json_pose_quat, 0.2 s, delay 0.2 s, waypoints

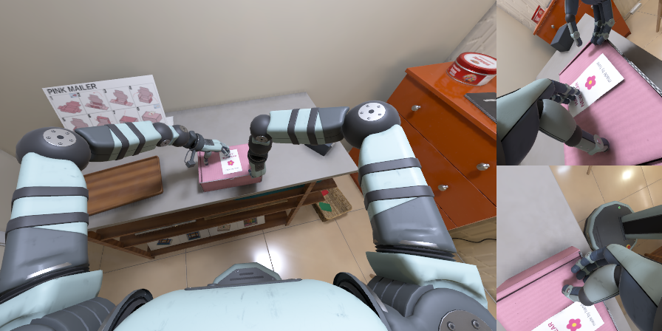R 526 -56 901, 66 25 -71, -67 -25 -70, 21, tips 13 22 104, 18 56 105, 3 55 105, -11 57 102. L 572 90 890, 2 -3 -100, -36 93 -4, 81, tips 14 7 103, 18 -88 105, 3 -88 106, -10 -90 102. Base. Head -4 56. Camera 124 -5 1496, 56 -4 -83, -7 -100 0
{"right": {"position": [0.526, -0.056, 0.901], "rotation": [0.315, -0.760, 0.526, -0.214], "gripper": 0.021, "thumb": [0.013, 0.022, 0.104], "index": [0.018, 0.056, 0.105], "middle": [0.003, 0.055, 0.105], "ring": [-0.011, 0.057, 0.102]}, "left": {"position": [0.572, 0.090, 0.890], "rotation": [0.007, -0.183, 0.983, -0.018], "gripper": 0.081, "thumb": [0.014, 0.007, 0.103], "index": [0.018, -0.088, 0.105], "middle": [0.003, -0.088, 0.106], "ring": [-0.010, -0.090, 0.102]}, "base": [0.000, 0.000, 0.000], "head": [-0.070, 0.976]}

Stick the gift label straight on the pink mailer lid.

{"right": {"position": [0.527, -0.055, 0.896], "rotation": [0.316, -0.760, 0.525, -0.216], "gripper": 0.027, "index": [0.018, 0.057, 0.105], "middle": [0.003, 0.068, 0.108]}, "left": {"position": [0.576, 0.096, 0.888], "rotation": [-0.001, -0.162, 0.987, -0.013], "thumb": [0.013, 0.011, 0.103], "index": [0.018, -0.090, 0.104], "middle": [0.003, -0.083, 0.107]}}
